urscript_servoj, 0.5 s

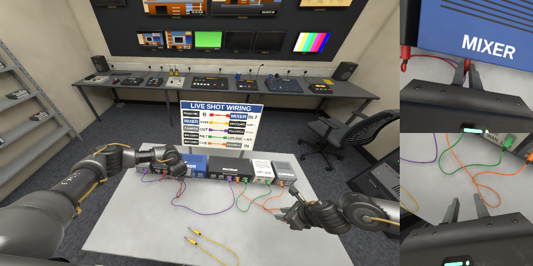R joints 65 70 -110 126 -30 -31 84, 363 -334 132, 29 25 -92, 65 -76 -1, 35. L joints 62 21 -96 84 -58 -40 142, 548 141 64, 34 -1 -94, -1 -100 0, 12. Torso joints 917. Base. Camera 128 8 800, 74 7 -67, 9 -100 0
servoj([1.1359, 1.2258, -1.9189, 2.1939, -0.5293, -0.5343, 1.4607]) # right
rq_move(175) # right
servoj([1.0823, 0.3613, -1.6680, 1.4588, -1.0050, -0.7068, 2.4799]) # left
rq_move(226) # left
set_torso([0.917])
set_base([0.000, 0.000, 0.0000])

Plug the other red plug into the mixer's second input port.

servoj([1.1346, 1.2282, -1.9192, 2.1951, -0.5266, -0.5343, 1.4578]) # right
servoj([1.0737, 0.3751, -1.6676, 1.5043, -0.9936, -0.7546, 2.4944]) # left
rq_move(255) # left
set_base([0.000, 0.000, -0.0008])
